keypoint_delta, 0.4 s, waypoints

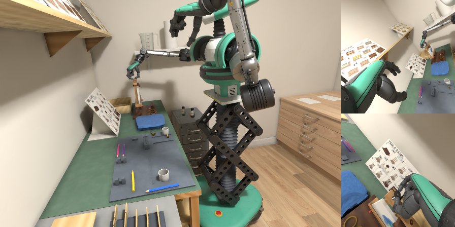R -300 247 1498, -2 100 -4, -86 -3 -52, 9, tips 16 30 107, 18 63 109, 6 45 65, -10 42 57, -21 41 52. L 42 -11 758, -37 87 33, 63 50 -59, 57, tips 15 -11 124, 23 -83 126, 6 -82 126, -10 -40 66, -21 -39 59. Base. Camera 1315, -3 34 94, 100 8 0

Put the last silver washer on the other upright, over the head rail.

R500504505491500495507501505t499503498i501494497m500500500r500499500l500500500 L501501500500500499500499499t500499500r500500500l500500499 B500500500
